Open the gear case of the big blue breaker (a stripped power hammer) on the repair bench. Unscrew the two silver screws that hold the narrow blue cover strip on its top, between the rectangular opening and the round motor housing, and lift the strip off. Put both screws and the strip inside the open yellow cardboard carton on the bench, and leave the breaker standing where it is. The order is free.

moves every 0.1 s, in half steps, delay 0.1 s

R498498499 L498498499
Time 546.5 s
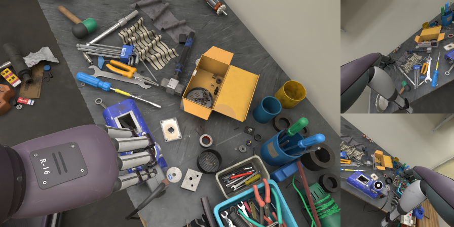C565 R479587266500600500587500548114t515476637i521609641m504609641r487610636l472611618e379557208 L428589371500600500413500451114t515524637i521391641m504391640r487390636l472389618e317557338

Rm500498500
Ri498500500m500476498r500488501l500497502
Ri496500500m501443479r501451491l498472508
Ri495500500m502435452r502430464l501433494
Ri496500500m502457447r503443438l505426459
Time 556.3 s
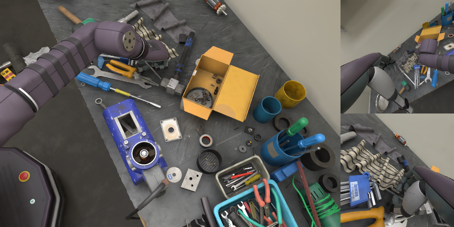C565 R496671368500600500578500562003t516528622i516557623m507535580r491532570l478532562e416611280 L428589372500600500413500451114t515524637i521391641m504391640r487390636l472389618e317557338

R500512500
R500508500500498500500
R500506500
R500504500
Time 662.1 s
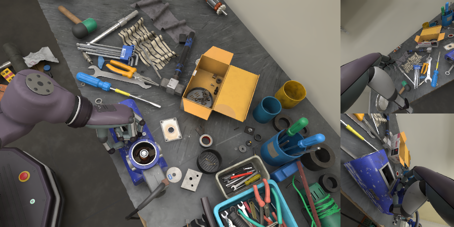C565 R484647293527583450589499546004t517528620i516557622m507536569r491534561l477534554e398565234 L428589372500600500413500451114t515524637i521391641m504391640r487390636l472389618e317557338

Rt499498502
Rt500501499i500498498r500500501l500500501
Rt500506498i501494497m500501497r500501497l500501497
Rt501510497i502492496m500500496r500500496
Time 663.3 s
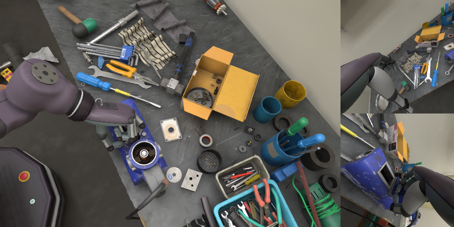C565 R483647293530582451585500552000t517530621i517553622m507535568r491534560l478534553e398564233 L428589372500600500413500451114t515524637i521391641m504391640r487390636l472389618e317557338

R498502496500434500500
R499504495500434500500m500502499r500502498
R499504495500434500500
R499504495500434500500
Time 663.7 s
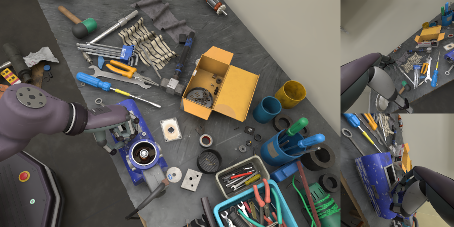C565 R484647294544582462565500576000t518531620i517553622m507537566r491536557l478535552e395562225 L428589372500600500413500451114t515524637i521391641m504391640r487390636l472389618e317557338

R500504493500432500500
R497502494500432500500t500507499i501492497
R499502495500436500500t500505499i501494498
R499502495502454501500t500502499i500498499
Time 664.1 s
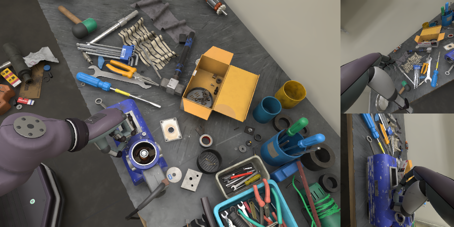C565 R484647294555582483530500595000t517533620i517553622m507537566r491537557l478535552e392561215 L428589372500600500413500451114t515524637i521391641m504391640r487390636l472389618e317557338

Rt500499500i500501500
R498504496500488500500t500496500i500503500
Rt499495502i499504500
hold
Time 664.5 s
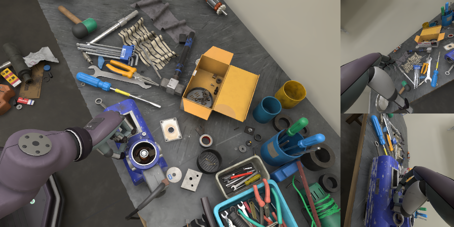C565 R484647294557582489519499598000t517531619i517555621m507537566r491537557l478535552e392561213 L428589372500600500413500451114t515524637i521391641m504391640r487390636l472389618e317557338

Rt500497501
Rt501496501i500502501
R500502500500504500500
R502500501500530500500t501496500i499502501
R502500504500558500500i499503501
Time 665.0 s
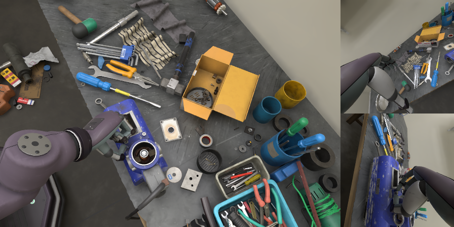C565 R484647294556582488522499597003t516529619i517556621m507537566r491537557l478535552e392561214 L428589371500600500413500451114t515524637i521391641m504391640r487390636l472389618e317557338

R502500504500582500500t501497501i499503502
R501500503500594500500
R500500500500598500500e525510587
R500500500500600500500t500501500
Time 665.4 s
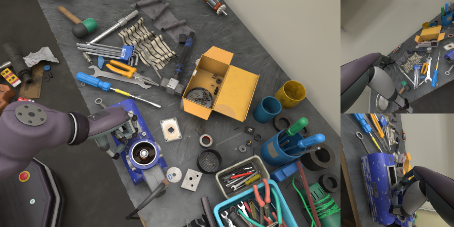C565 R484647294547582467559499581006t517526620i517557621m507537566r491537557l478535552e394561220 L428589372500600500413500451114t515524637i521391641m504391640r487390636l472389618e317557338

R500500500498600499500t500502500
R498500499498594499500t500504502i500498503m499498514r500495513l500497511
R497502498497568501500t500504501i500497502
R497502498497540501500t499499501l500498508
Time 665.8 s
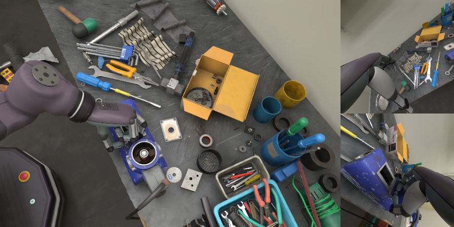C565 R484647293524583449591499540003t517528622i516557622m507535574r491533565l478532558e398564235 L428589372500600500413500451114t515524637i521391641m504391640r487390636l472389618e317557338

Rt500500499i500498499
Rt500504498i501495497m500501498r500501498l500500498
Rt501509497i502491496m500500496r500500496l500500497
Rm500500496r500500496l500500497
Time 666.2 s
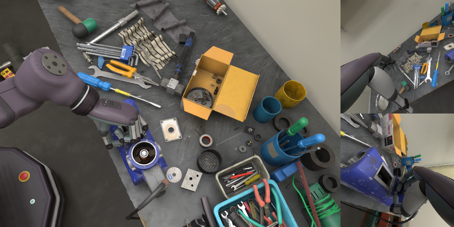C565 R483647293517582445596499529000t516530621i517554621m506535577r491532568l478532561e400566241 L428589372500600500413500451114t515524637i521391641m504391640r487390636l472389618e317557338

Rt501508498i501494498m500500496r500500496l500501497
Rm500500496r500501496l500501497
Rt501508497i501493497m500500496l500501497
Rm500500496r500501497l500501497
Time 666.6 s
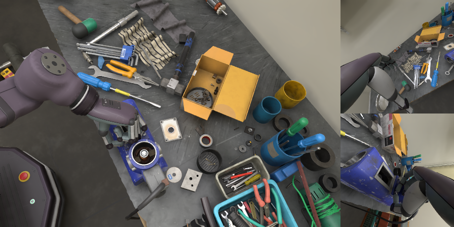C565 R483647293517582445596500529000t516530621i517554621m506535572r491533563l478533557e400566241 L428589372500600500413500451114t515524637i521391641m504391640r487390636l472389618e317557338

Rm500500496r500501497l500501497
hold
Rm500501498r500501497l500501498
hold
Rm500502499r500502498l499501498
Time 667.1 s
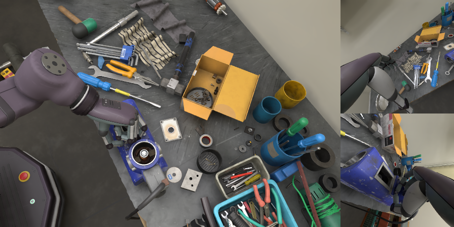C565 R483647293517582445596500529000t516530621i517553621m506535567r491534559l478534553e400566241 L428589372500600500413500451114t515524637i521391641m504391640r487390636l472389618e317557338

hold
R499502497500488500500
R500502496500470500500
R499502495500452500500
R499502495501440498500
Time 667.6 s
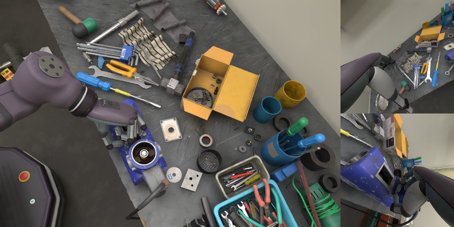C565 R483647293521582447593500537000t517530621i517553621m506537566r491536558l477535552e399566239 L428589372500600500413500451114t515524637i521391641m504391640r487390636l472389618e317557338

R499502495501436498500
R499502495500434500500
R499502495500434500500
R499502495500434500500
